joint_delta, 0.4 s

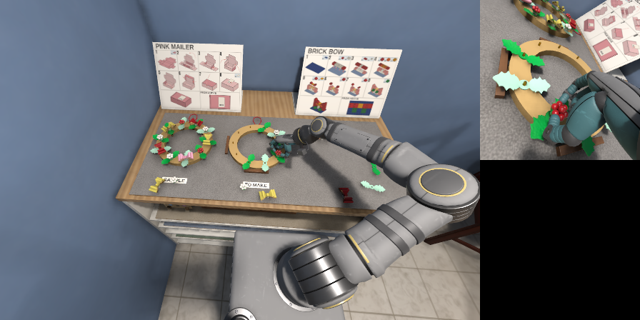R joints 66 60 73 106 -29 39 -39, 482 36 897, -14 11 -98, 62 78 0, 12, tips 14 22 90, 15 56 92, 5 37 55. Torso joints 541. Base. Camera 12 162 1503, 58 3 -81, 6 -100 0

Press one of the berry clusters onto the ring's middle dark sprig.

R495507488502494488498488t500502499i501495498m500500500 B500500500
